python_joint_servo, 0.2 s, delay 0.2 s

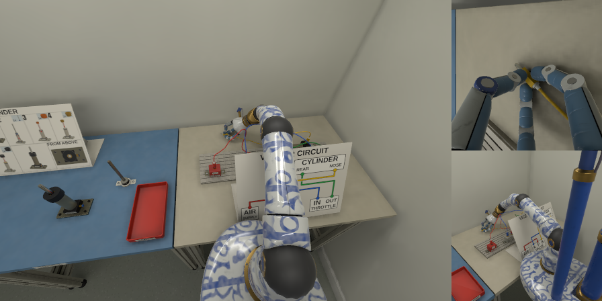R joints 11 70 -1 54 53 57 73, 739 32 18, 30 61 -73, -31 -66 -68, 11, tips 0 -9 147, 14 7 147, -15 7 147. Torso joints 576. Base. Head -8 50. Camera 16 140 736, 64 -9 -77, -14 -99 0
arm.servo_j([0.193, 1.228, -0.009, 0.943, 0.921, 0.987, 1.275])
arm.gripper.move(0.011)
arm.move_thumb(0.000, -0.009, 0.147)
arm.move_index(0.014, 0.007, 0.147)
arm.move_middle(-0.015, 0.007, 0.147)
torso.move(0.576)
base.move(0.000, 0.000, 0.000)
head.move(-0.140, 0.871)

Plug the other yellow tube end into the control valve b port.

arm.servo_j([0.193, 1.224, -0.010, 0.944, 0.919, 0.989, 1.279])
arm.gripper.move(0.000)
arm.move_thumb(0.000, -0.004, 0.144)
arm.move_index(0.004, 0.003, 0.143)
arm.move_middle(-0.005, 0.003, 0.142)
head.move(-0.140, 0.870)
